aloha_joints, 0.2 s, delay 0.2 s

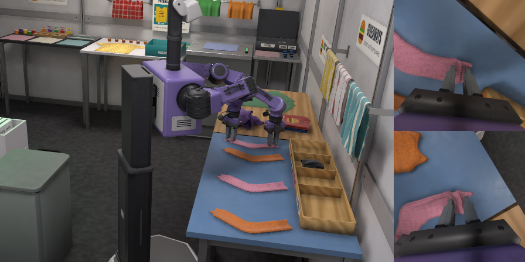R joints 96 -18 56 65 -47 -72 67, 442 147 814, 0 0 -100, -48 88 0, 24. L joints 94 -10 35 39 -19 -74 -44, 621 28 814, 1 0 -100, 99 -13 0, 22. Torso joints 744. Base. Camera -608 -1756 1709, 38 85 -37, 92 -39 6
[1.643, -0.171, 0.615, 0.676, -0.337, -1.288, -0.761, 0.23, 1.682, -0.310, 0.984, 1.134, -0.824, -1.261, 1.163, 0.25, 0.744, 0.000, 0.000, 0.000]

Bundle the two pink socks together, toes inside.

[1.657, -0.160, 0.610, 0.722, -0.343, -1.264, -0.755, 0.13, 1.680, -0.295, 0.976, 1.139, -0.829, -1.252, 1.151, 0.12, 0.743, 0.000, 0.000, 0.000]
